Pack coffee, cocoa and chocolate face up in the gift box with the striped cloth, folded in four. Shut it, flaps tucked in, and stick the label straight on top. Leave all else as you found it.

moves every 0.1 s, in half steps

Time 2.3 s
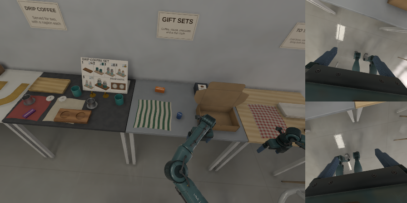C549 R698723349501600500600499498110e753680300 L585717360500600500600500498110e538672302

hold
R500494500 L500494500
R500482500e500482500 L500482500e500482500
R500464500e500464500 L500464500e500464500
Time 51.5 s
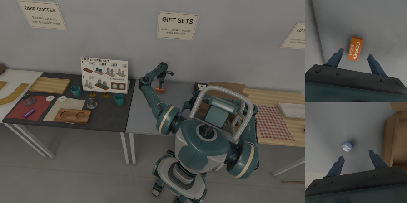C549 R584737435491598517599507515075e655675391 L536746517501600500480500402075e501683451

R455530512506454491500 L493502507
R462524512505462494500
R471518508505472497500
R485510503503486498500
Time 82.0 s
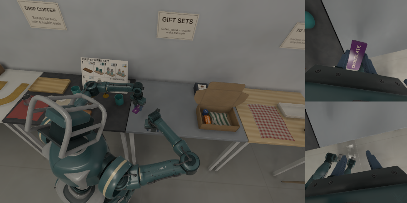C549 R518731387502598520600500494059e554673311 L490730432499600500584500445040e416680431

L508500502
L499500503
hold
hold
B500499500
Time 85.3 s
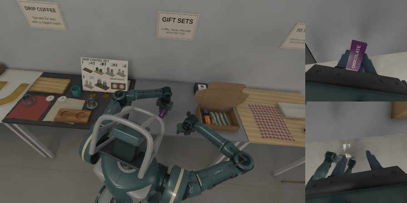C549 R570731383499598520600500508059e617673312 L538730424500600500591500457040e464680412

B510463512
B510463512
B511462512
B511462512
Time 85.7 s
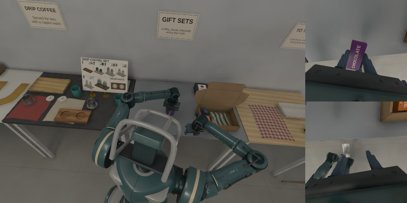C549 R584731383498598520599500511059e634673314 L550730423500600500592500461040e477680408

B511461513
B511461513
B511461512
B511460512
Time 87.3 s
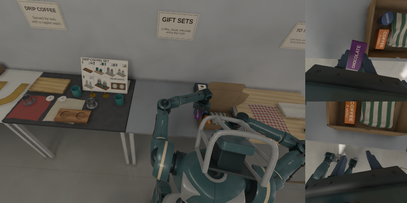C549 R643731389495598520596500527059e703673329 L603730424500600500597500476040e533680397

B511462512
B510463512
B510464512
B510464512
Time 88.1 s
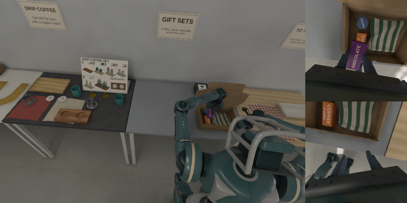C549 R669731395493598519594500534059e733673340 L627730427500600500599500483040e559680395

B509468510
B509470510
B508470510
B508471509
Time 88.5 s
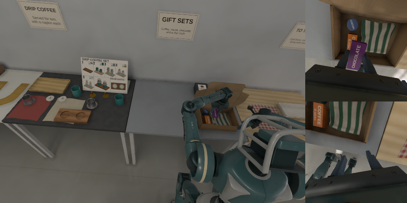C549 R680731398493598519593500537059e746673345 L637730429500600500599500486040e571680395

B508472509
B507473508
B506475508
B506476508
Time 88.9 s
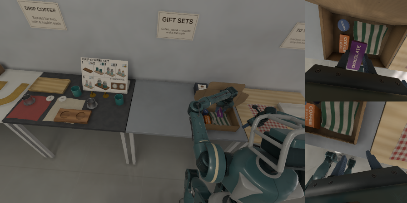C549 R690731401492598519592500539059e757673350 L647730430500600500599500488040e580680395

B507477508
B506478507
B506480506
B505481506
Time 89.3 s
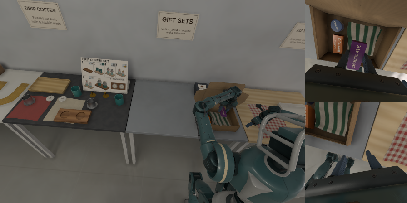C549 R698731404492598519591500541059e766673354 L654730432500600500600500491040e588680395

B505482505
B504484505
B504486505
B504487505
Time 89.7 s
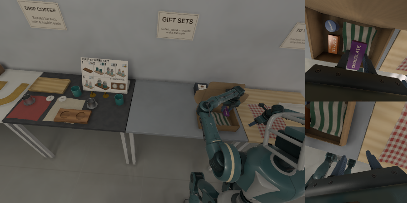C549 R704731406492598519591500543059e773673357 L659730433500600500600500492040e594680396

B503488504
B502489503
B502491502
B502493502
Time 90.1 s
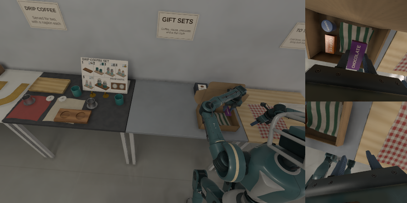C549 R708731407491598519590500543059e777673359 L662730434500600500600500493040e598680396

B502495502
B501496502
B501497501
hold
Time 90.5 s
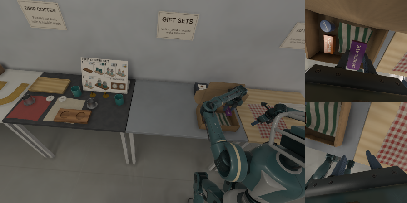C549 R709731408491598519590500544059e779673360 L664730435500600500600500494040e600680396

hold
hold
hold
hold
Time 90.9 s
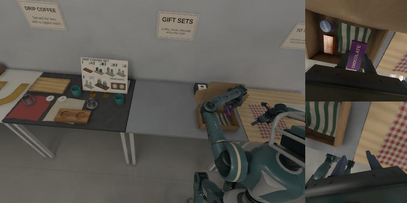C549 R709731408491598519590500544059e779673360 L664730435500600500600500494040e600680396

L491524504
L483550507
L486570507
L495578503
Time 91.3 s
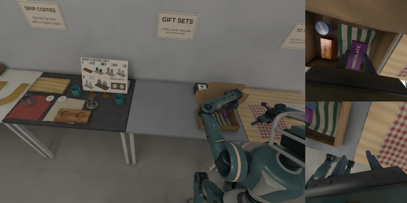C549 R709731408491598519590500544059e779673360 L661742436500600500600500494040e598685396

L498578501
L500570500
L500554500e504524499
L500540500e502512499
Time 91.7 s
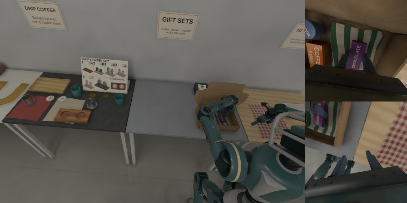C549 R709731408491598518590500544059e779673360 L661756436500600500600500494040e598693396

L500530500
L502526499
L500516500
hold
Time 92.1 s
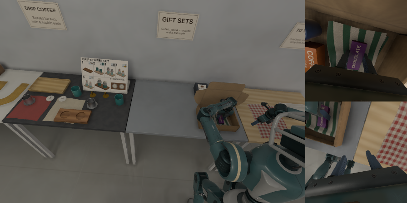C549 R709731408491598519590500544059e779673360 L661761436500600500600500494040e599695396

hold
hold
L500500500500500500515
hold
hold
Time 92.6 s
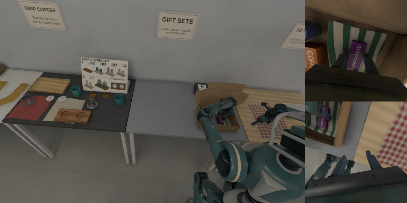C549 R709731408491598519590500544059e779673360 L661761436500600500600500494054e599695396

hold
hold
hold
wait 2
R502484511493516505497 L500470500
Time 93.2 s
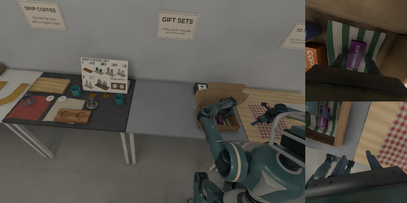C549 R709730408491598518590500543059e779673360 L661760436500600500600500494055e599695396

R506466520487532509500 L500440500
R509452528483544511497 L497414499
R508446533480550514497 L496402498499500498500
R508440536479554515497e493492507 L479400497495496496500e477448499
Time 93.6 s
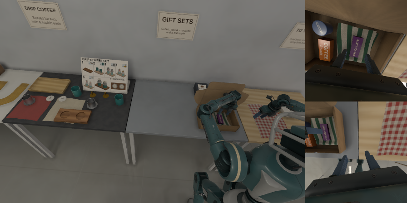C549 R711719415486599508599513508051e776671362 L660741436501600500600499494055e597687396

R508440536479556515497e482476512 L461406495493488493500
R508442536476556514500 L439422493488480486500
R508440536477556513500 L421440491481472479500
R507444539479556515500 L412450492479468476500
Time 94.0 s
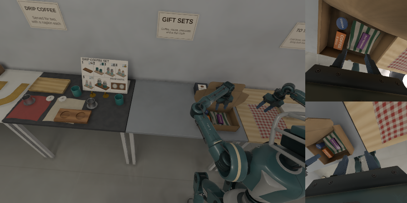C549 R713706423477597499590521463050e772666365 L645724434514599490598487512055e583681393

R505450540479554515500 L411456490478470479500
R503460544479556515500 L408456490478470479500
R500472546479556515500 L408456493480468477500
R497484548479556515500 L408458493480468477500e434498460
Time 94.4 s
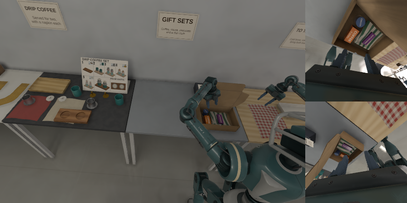C549 R713698432464593495563521425050e767664369 L625715432534592481589475538055e565682385

R494492552479556515500e470498523 L411458493481470479500e442496457
R492502556479554515500e470498523 L411454493481470479500e450498459
R491510557479554515500e470508523 L409454494480470477500
R491520557479554515500e470516520 L410456499477468477500
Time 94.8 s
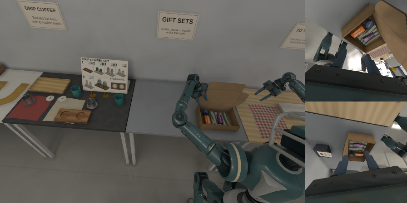C549 R711699445452588497524510404050e759665375 L605704431554581479572468562055e553682376

R491520557480554514500 L417452506476466475500
R491514547485544510500 L448452519476464473500
R493512536488532508500 L479456534475460471500
R498506518495516506500 L510464544472458470500
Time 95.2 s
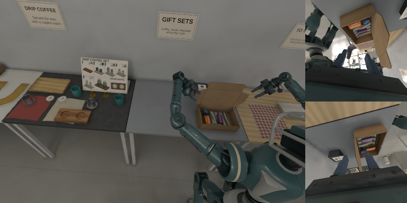C549 R709702454446584503494500400050e753668379 L595694436576563484543470585055e550682373

L532466553471456469500
R500500500 L543468560471456469500
L550470565471456469500
L550472565474458469500
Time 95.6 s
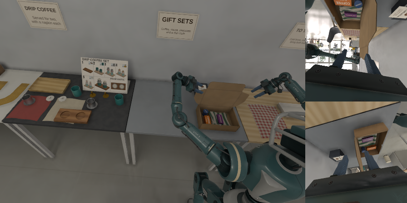C549 R709702454445584503494500400050e753668379 L605688450591541501506485599055e554684377

L547472562475460471500
L538476552480466477500
L526482538486476483500
L514492520493486490500
